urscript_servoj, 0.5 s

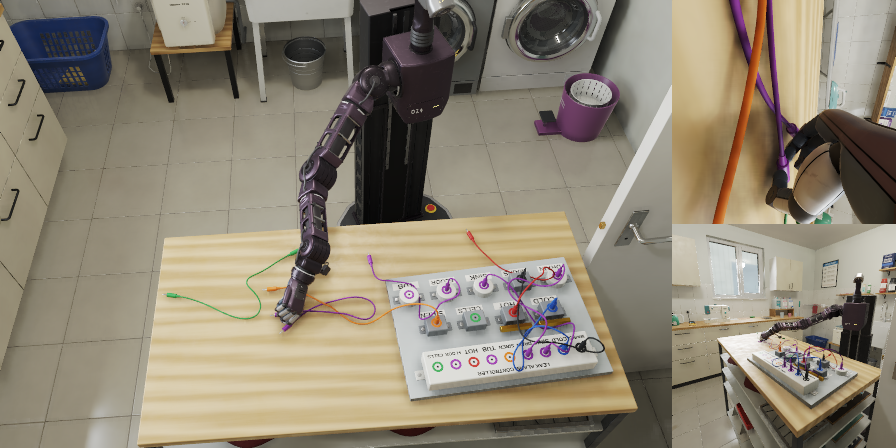R joints 47 48 -24 52 10 -53 -8, 570 -602 2, -12 -70 -71, 99 -17 0, 3, tips 14 27 90, 15 50 92, 5 36 62, -8 34 55, -18 33 50. Torso joints 633. Base. Camera 1383 -679 1427, -58 17 -79, 32 95 -3
servoj([0.8213, 0.8411, -0.4262, 0.9012, 0.1716, -0.9250, -0.1362])
rq_move(245)
set_thumb([0.014, 0.027, 0.090])
set_index([0.015, 0.050, 0.092])
set_middle([0.005, 0.036, 0.062])
set_ring([-0.008, 0.034, 0.055])
set_little([-0.018, 0.033, 0.050])
set_torso([0.633])
set_base([0.000, 0.000, 0.0000])

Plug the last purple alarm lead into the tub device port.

servoj([0.8455, 0.8594, -0.4076, 0.9549, 0.2064, -1.0115, -0.1488])
rq_move(255)
set_thumb([0.016, 0.039, 0.084])
set_index([0.018, 0.038, 0.085])
set_middle([0.005, 0.036, 0.057])
set_ring([-0.008, 0.033, 0.051])
set_little([-0.017, 0.033, 0.046])
set_base([0.000, 0.000, -0.0001])
